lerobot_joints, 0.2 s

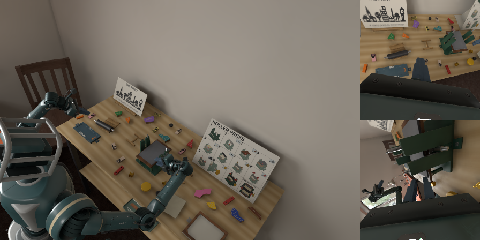R joints 50 24 -17 64 -87 99 18, 560 -165 123, -4 87 -48, 0 -48 -88, 18. L joints 46 57 -8 128 -108 97 24, 451 274 279, 66 -25 -71, -36 -93 0, 0. Torso joints 356. Base. Camera -68 -786 1298, 57 44 -69, 65 -76 5
{"right_j1.pos": 49.8, "right_j2.pos": 24.4, "right_j3.pos": -16.6, "right_j4.pos": 63.7, "right_j5.pos": -87.4, "right_j6.pos": 98.9, "right_j7.pos": 18.3, "right_grip.pos": 16, "left_j1.pos": 45.9, "left_j2.pos": 57.0, "left_j3.pos": -8.2, "left_j4.pos": 127.8, "left_j5.pos": -107.6, "left_j6.pos": 97.2, "left_j7.pos": 24.1, "left_grip.pos": 0, "t1.pos": 356.2, "forward.pos": 0.0, "left.pos": 0.0, "turn_left.pos": 0.0}

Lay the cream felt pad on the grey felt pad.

{"right_j1.pos": 50.2, "right_j2.pos": 24.7, "right_j3.pos": -16.6, "right_j4.pos": 63.5, "right_j5.pos": -87.2, "right_j6.pos": 99.3, "right_j7.pos": 18.4, "right_grip.pos": 16, "left_j1.pos": 45.9, "left_j2.pos": 57.0, "left_j3.pos": -8.3, "left_j4.pos": 127.8, "left_j5.pos": -107.6, "left_j6.pos": 97.3, "left_j7.pos": 24.1, "left_grip.pos": 0, "t1.pos": 356.2, "forward.pos": 0.1, "left.pos": -0.3, "turn_left.pos": 0.0}
